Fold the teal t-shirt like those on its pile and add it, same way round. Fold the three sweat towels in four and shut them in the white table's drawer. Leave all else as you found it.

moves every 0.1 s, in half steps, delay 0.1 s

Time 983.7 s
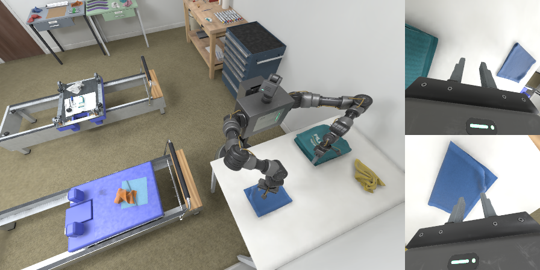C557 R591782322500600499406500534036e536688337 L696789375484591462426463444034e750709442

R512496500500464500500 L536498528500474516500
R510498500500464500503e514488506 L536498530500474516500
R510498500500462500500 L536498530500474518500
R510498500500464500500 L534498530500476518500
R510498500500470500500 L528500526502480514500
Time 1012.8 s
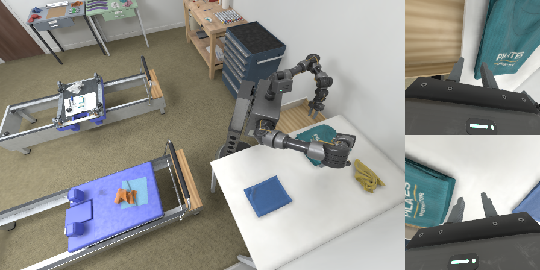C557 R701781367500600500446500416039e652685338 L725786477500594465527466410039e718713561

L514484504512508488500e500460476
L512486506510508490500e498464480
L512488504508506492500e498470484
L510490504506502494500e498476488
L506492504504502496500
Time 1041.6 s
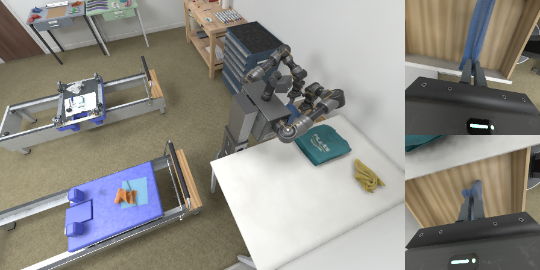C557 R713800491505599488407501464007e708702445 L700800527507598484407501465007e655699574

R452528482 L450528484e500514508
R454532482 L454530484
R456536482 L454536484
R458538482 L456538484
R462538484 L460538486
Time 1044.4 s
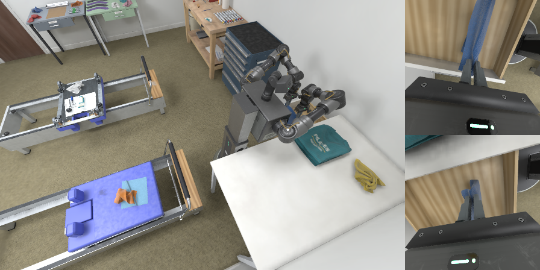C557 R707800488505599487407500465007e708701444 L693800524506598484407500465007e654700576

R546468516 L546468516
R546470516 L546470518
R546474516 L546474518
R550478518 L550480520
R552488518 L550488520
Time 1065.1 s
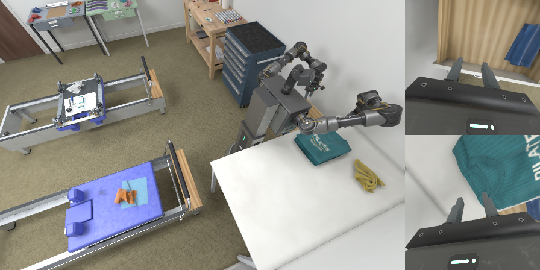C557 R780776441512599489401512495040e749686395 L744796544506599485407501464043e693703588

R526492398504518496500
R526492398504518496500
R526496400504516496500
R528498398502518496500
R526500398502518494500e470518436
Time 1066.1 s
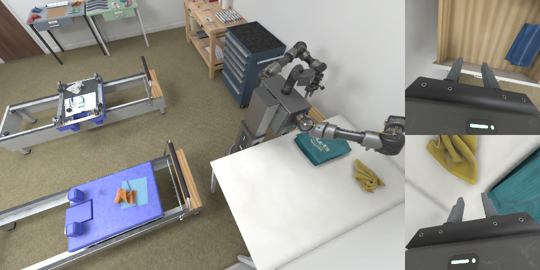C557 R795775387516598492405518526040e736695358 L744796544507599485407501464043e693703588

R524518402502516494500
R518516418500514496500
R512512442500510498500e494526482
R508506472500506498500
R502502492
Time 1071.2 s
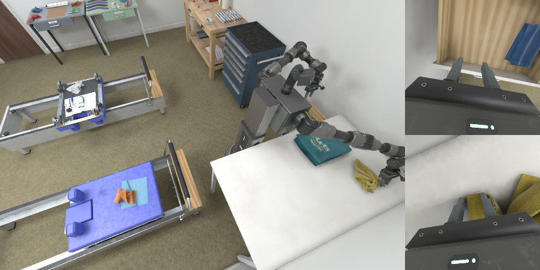C557 R826819341512590457404500473037e758746391 L744796544507599485407501464043e693703588

hold
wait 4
R500502500
hold
R500504498
R500504498500500498496
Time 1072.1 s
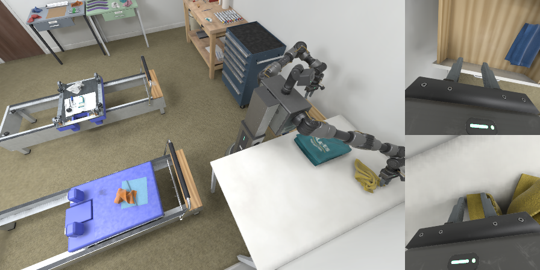C557 R826819341512590457404500473037e758746391 L744796544507599485407501464043e693703588

R498504498
R496506496500500500491
R496506496
R496506498502500500494
R496506498
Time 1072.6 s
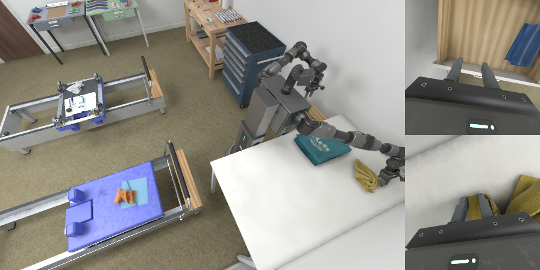C557 R825819341513589457404501473028e758745390 L744796544507599485407501464043e693703588

R496506496500500500495
R494506496
R494506496500500500495
R494506496
R494506496502500500497
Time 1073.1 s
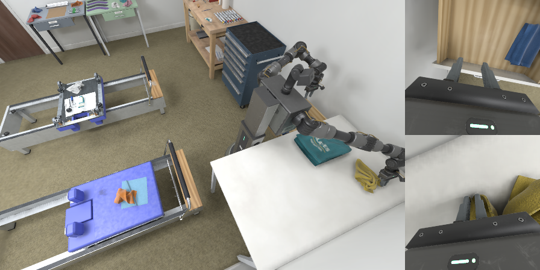C557 R824819340513589457404501473012e758743387 L744796545507599485407501464043e693703588

R494506498
R494506498500500500495
R492506496500500500495
R494506496
R494506496
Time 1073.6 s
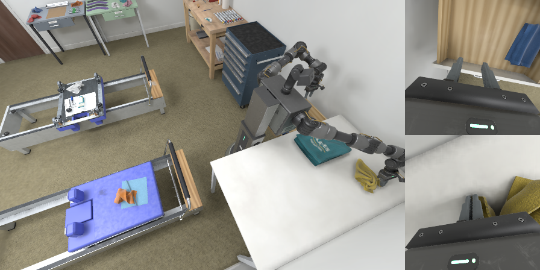C557 R823819340513590457404501473004e756740382 L744796545507599485407501464043e693703588

hold
R498508498500500502490
hold
hold
hold
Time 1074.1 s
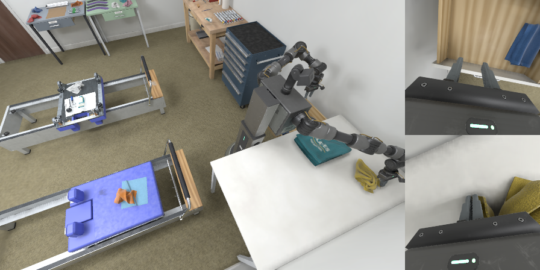C557 R822819339513590458404501473003e756739381 L744796545507599485407501464043e693703588

hold
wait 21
R494490500502498498500
R490470500504496494500
R486442504506494488500
R484422510506494484500
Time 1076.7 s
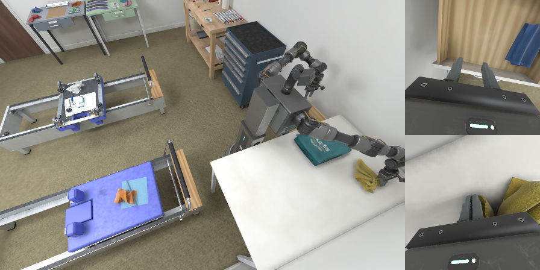C557 R821816339515590458404503472003e753734373 L744796545506599485407501464043e693703588

R482412518508494482500
R484414522510494482500
R486418526512496482500
R486420530514496482500
R484420534514496482500
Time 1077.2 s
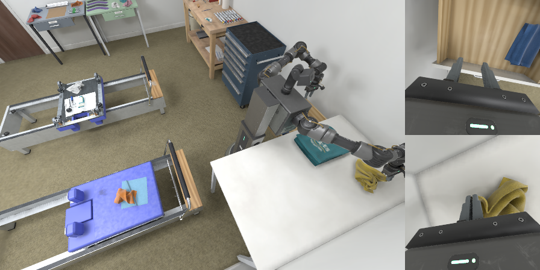C557 R817795344531589466407520468003e739721351 L744796544506599485407501464043e693703588

R484420536514496482500
R484418536512496482500e462482468
R486418534512496484500e462478472
R488416530512496484500e468478478
R490418528512496484500e468476480
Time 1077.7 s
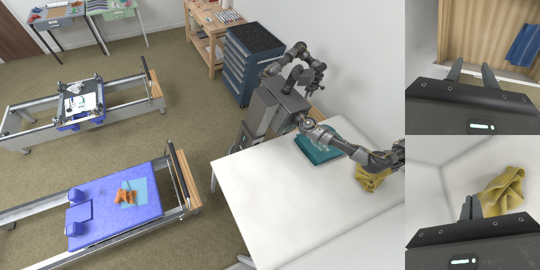C557 R813774353546586478413538468003e728717341 L744796544506599485407501464043e693703588

R490416526512496484500e472478484
R490414524512494486500e474480486
R490414522512494486500e476480488
R492412522512496486500e478478490
R492412522512496486500e480474494
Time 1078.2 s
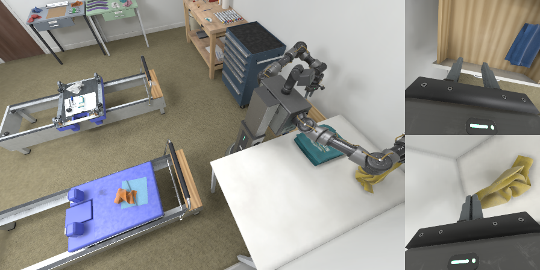C557 R810751359558581490421553469003e721711337 L744796544506599485407501464043e693703588

R492412524512496486500e478472494
R492410524512496484500e480472496
R492412524512496484500e484474498
R494414524510494486500e484472500
R494414524510496488500e488466506
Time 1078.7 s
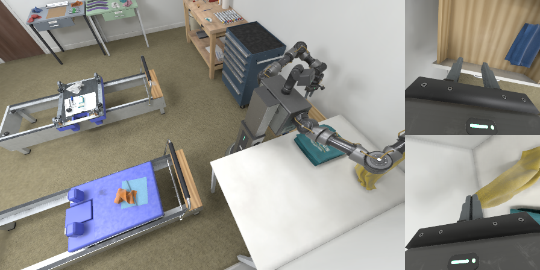C557 R808728365569573500430566473003e716704336 L744796544506599485407501464043e693703588

R496412526508496490500e492458512
R496412526506498490500e494454516
R498410526506498490500e494450520
R498414524506498492500e494450522
R498412526506496492500
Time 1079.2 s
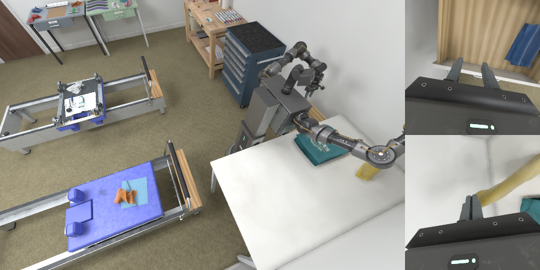C557 R807706371575566507437574476003e714693339 L744796544506599485407501464043e693703588

R498412528506498492500
R498416530506498492500
R496416536508498490500
R492422544508496490500
R486430552508496490500
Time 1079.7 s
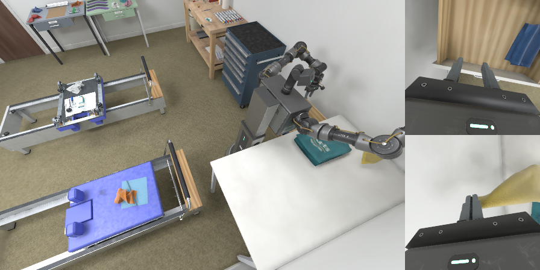C557 R806684379579560513443579479003e713680347 L744796544506599485407501464043e693703588

R478446564508496496500e490460528
R472460574508496502500e490458532
R468470580508496504500e492460532
R466476582506496504500e494464532
R466482582506496504500e494466532
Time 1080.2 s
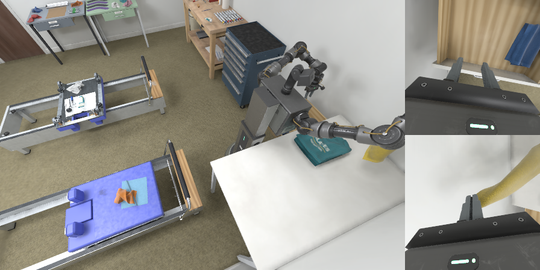C557 R800670396579558519445582483003e711670354 L744796544506599485407501464043e693703588

R464484582506496506500e494466532
R464486580506496504500e486464532
R464486582506496504500e484464534
R464488582506496504500e490468536
R464490582506496504500
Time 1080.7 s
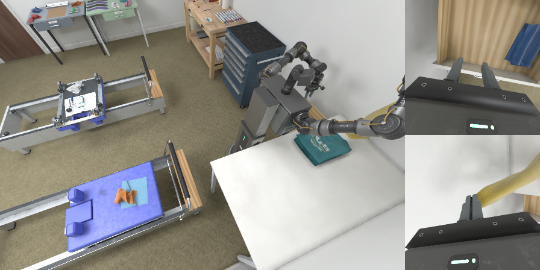C557 R791666417576560524442580485003e708661363 L744796544506599485407501464043e693703588

R464494582504496506500
R462494580504496508500e484466544
R460496580504496510500e480462548
R454496580502498512500
R452498580502498512500e488468558
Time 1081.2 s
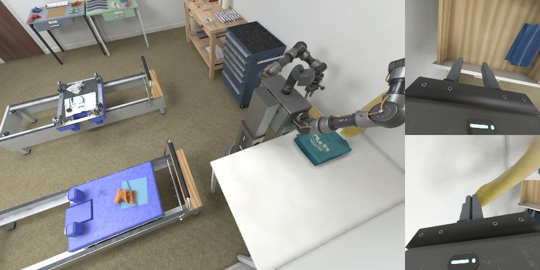C557 R782665438572564529438577486003e705653374 L744796544506599485407501464043e693703588

R454498576502498514500e478468558
R454498574500496514500e476470556
R450498574500496514500
R446498574502498512500
R446500574502498514500e478478558
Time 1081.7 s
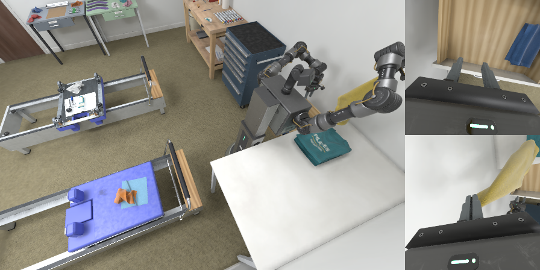C557 R769664458563571530429569484003e701645389 L744796544506599485407501464043e693703588

R446502572500498514500e470478558
R446500568500496512500e474482556
R456498556500498510500e484488544
R468500540502498508500e490492534
R484500520e496496518
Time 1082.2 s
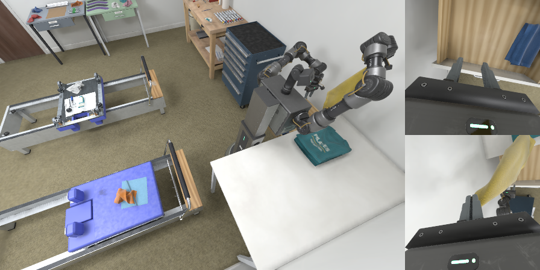C557 R755664476555578531423561483003e695640403 L744796545506599485407501464043e693703588

Re500500506
R500500498500500502500
hold
hold
hold
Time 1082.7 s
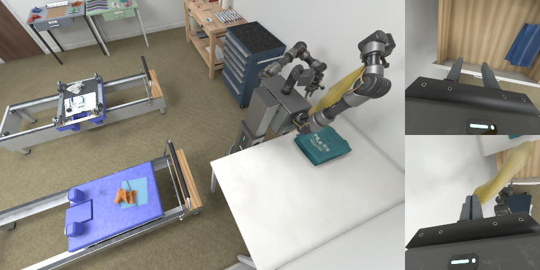C557 R753665478553579532421559483003e694640405 L744796544506599485407501464043e693703588

hold
hold
hold
L494492496496496496500
L490480490492490492496
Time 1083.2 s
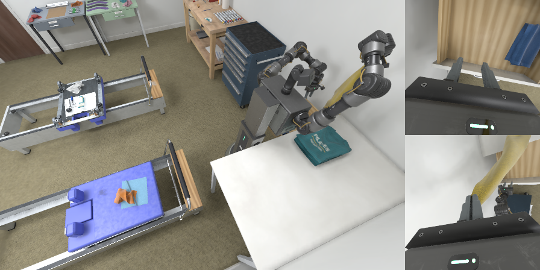C557 R753665478553579532421559483003e694640405 L744796544506599485407501464043e693703588

L484468484488486488500
L478458478484482484493
L476454476482480482500
L476454476482478482497
L478456478482480482500
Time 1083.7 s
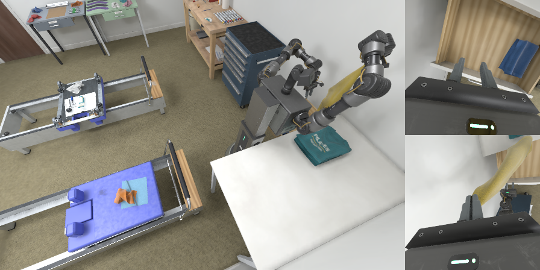C557 R753665478553579532421559483003e694640405 L740787540521595476413507451036e684702598

L478456478482480482500
L482464482486484486500
L486474488490488490500
L492486494494494494500
R500500500 L498494496
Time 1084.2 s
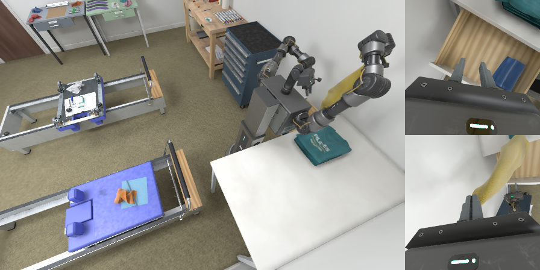C557 R753665479553579532421560483003e694640405 L735777535538587469423511437033e675701606

hold
hold
hold
B500500499
B500500495
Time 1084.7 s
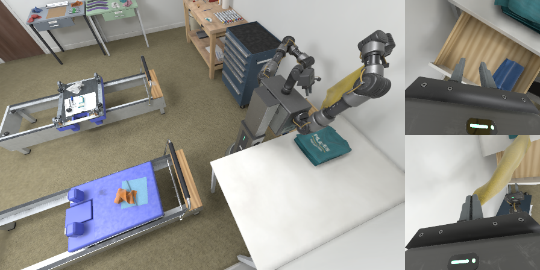C557 R753665479553579532421560483003e694640405 L735777535539586468424511436033e674701606

B500500488
B500500480
B500500473
R500500496 B500500466
L500500498 B500500460
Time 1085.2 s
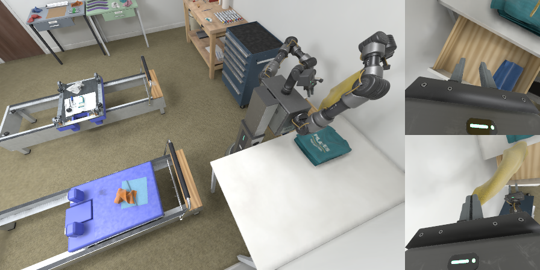C557 R753665472554579529421560487003e691640402 L738777529538586466421511440033e681701604

B500500454
R500498498 L500500498 B500500448
B500500442
B500500436
R498500496 B500500432
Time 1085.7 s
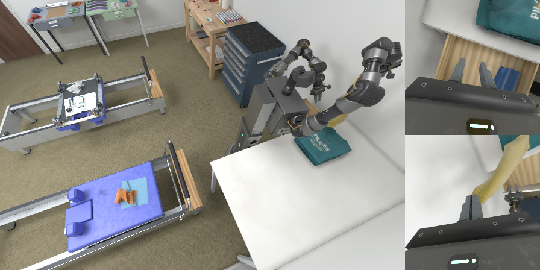C557 R752664450558579519420559501003e678640392 L747777509531586460411511455033e704701592

L500500498 B500500427
B500500424
B500500420
B500500417
B500500415
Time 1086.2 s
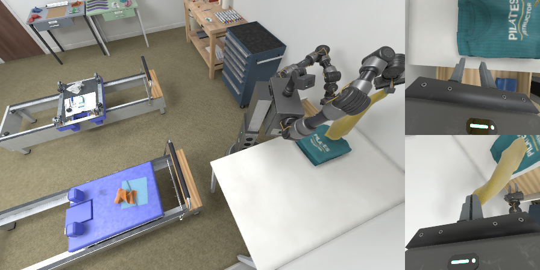C557 R743665417561579503423559522003e656640381 L754777475519586454403511480033e735701567

B500500413
R498498500500502500500 B500500412
B500500411
R498500500 B500500413
L498498500 B500500414
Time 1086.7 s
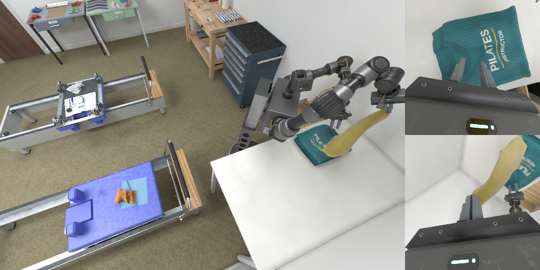C557 R722664384559579483434559546003e628640376 L750777436504586450401511512033e761701529

B500500416
B500500416
B500500419
B500500423
B500500426
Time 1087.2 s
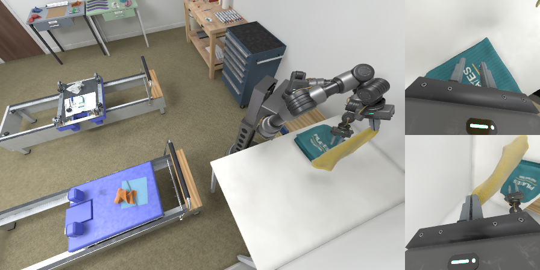C557 R692665359551579466451559564003e601640380 L735777400489586451409511541033e773701485

B500500432
L502500502 B500500435
R502498502 B500500440
B500500445
B500500451
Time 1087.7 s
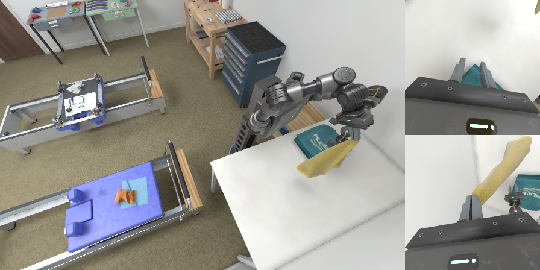C557 R663665346541579455468559574002e580640390 L715777376477586455422511562033e773701449

B500500459
B500500466
R502500502 B500500472
L502500502 B500500478
B500500486
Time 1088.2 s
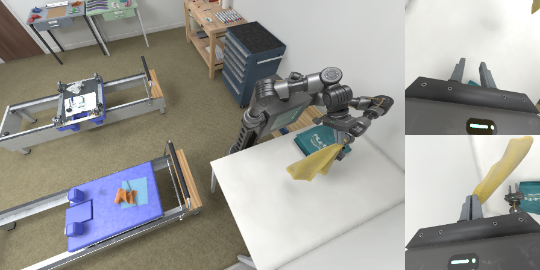C557 R645665343534579449479559578002e569640397 L701777364471586459432511573033e769701428

R502500500 L502500502 B500500493
hold
hold
hold
hold
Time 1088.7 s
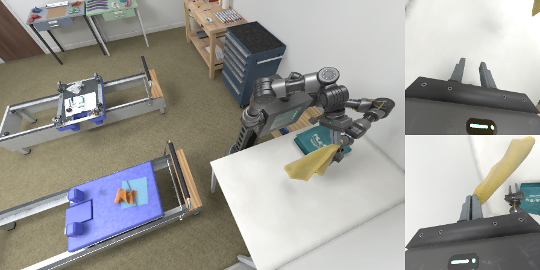C557 R642665342533579448481559578002e568640399 L698777362470586460434511574033e768701424

hold
hold
R496512502504500502500
R490528502508498506500
R482546500512498512500
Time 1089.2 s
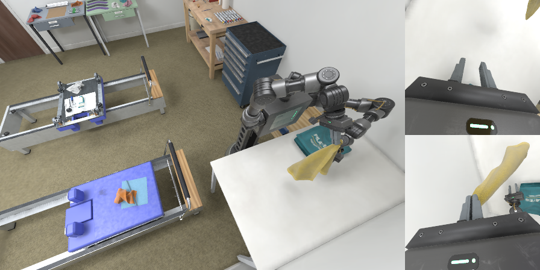C557 R642665342532580449481559579002e568640399 L698777362470586460434511574033e768701425

R478558500514496514500e494502496
R476564502516496516500e494502496
R476562506518496516500e496504488
R480564506518496516500
R482564504518496516500
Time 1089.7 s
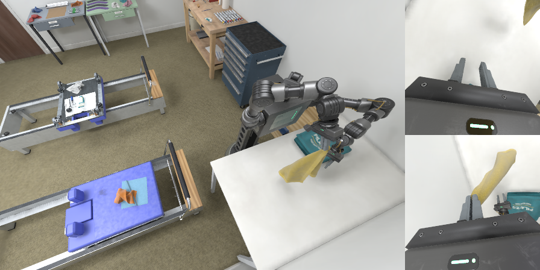C557 R637680343523589460472546584002e566641396 L698777362470586460434511574033e768701425

R482564504518498514500
R484566506518498512500
R484566506520498512500
R484564506520498512500
R486564506520498512500
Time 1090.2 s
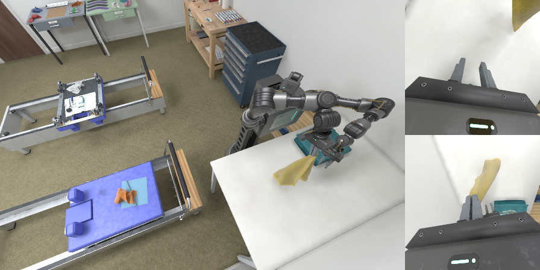C557 R633697344513596475465528589002e566644387 L698777362470586460434511574033e768701425

R490560506518496510500e506514472
R492550506516496508500
R492536504512498506500
R496518504506500504500
R498506502
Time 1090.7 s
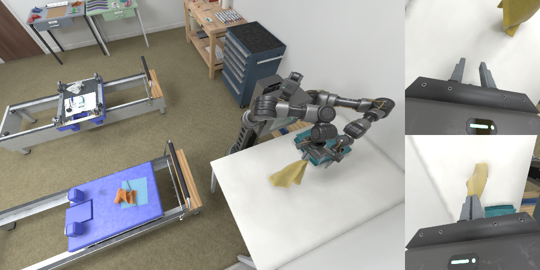C557 R630711345505599490461512591002e568648380 L698777362470586460434511574033e768701425

hold
hold
hold
hold
hold
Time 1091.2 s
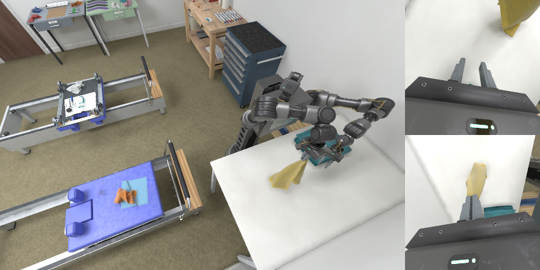C557 R630712345504599490461511592002e568648379 L698777362470586460434511574033e768701425

hold
hold
hold
hold
hold
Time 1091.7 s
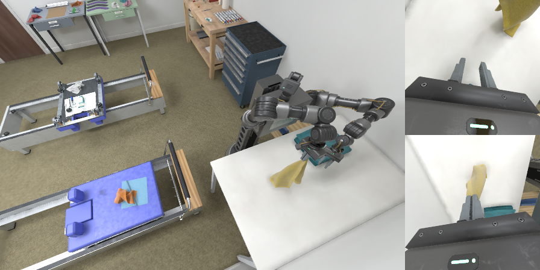C557 R630712345504599490461511592002e568648379 L698777362470586460434511574033e768701425

hold
hold
hold
hold
hold
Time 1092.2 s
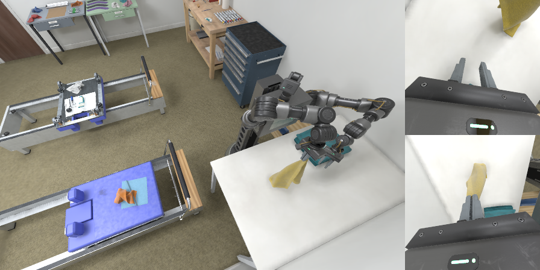C557 R630712345504599490461511592002e568648379 L698777362470586460434511574033e768701425

R500492498498492500500 L496500500498500502500
R498484498496486502500 L492500500
R498474496494478502500 L486500498496500504500
R496468494492474502500 L482500498494500506500
R496466494490470500500 L480500498494500508500
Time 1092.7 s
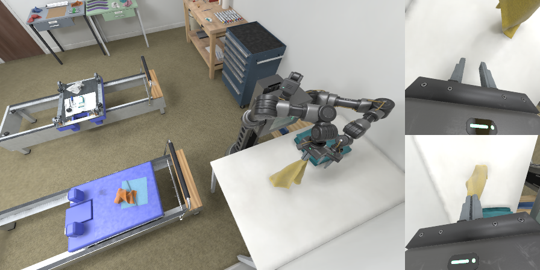C557 R629709344504599488453513587002e569647382 L696777362468585459434511574033e768702424

R496468494488468500500 L480498498494498508500
R496468492488468502500 L480498498494498506500
R496470492488470502500 L480500498492500506500
R498472494490470502500 L480500498492500506500
R498476492490470502500 L482500498494500508500
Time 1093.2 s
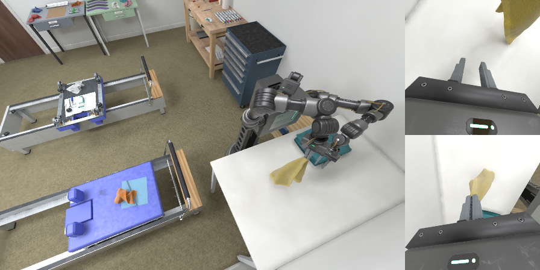C557 R628701342508598480431520570002e567644388 L691777361463581453433512573033e769705423

R498480492488470500500 L482500500494500508500
R498484492488468500500 L482500500494500508500
R496488494490468502500 L480498500494498506500
R496492494492470504500e486504496 L482498498494498506500
R498494494494470506500 L482500500494498506500
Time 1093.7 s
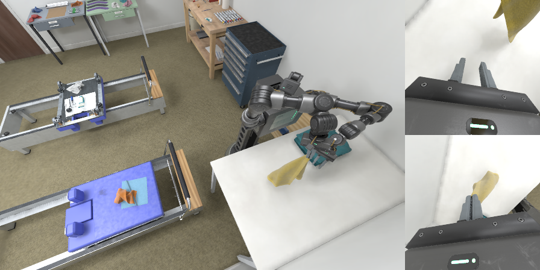C557 R628696340513596474414524546002e564643391 L686777361459575449432512572033e769709423

R498496492494468508500 L484500500496498506500
R498498494494468508500 L484500500496500506500
R498498496496470508500 L484500502496500506500
R498496494496470508500e502500496 L482500502496498506500
R498496492496470508500 L484500502496498506500
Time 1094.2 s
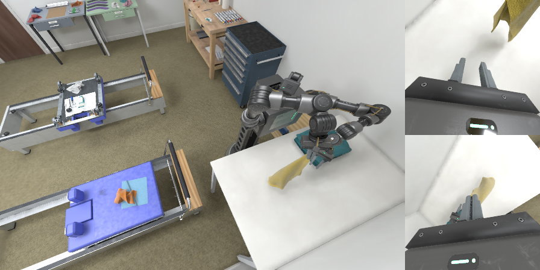C557 R627695339515595473404520519002e563643391 L682777361456571445430511571033e769712421

R498498492496468508500e500504492 L484500500498498506500
R498500492494468510500 L484500502498498506500
R498498494494470510500 L484500502496498506500
R498498494494470510500 L484500502496498506500
R498498494496468508500e500500496 L484498502496498506500
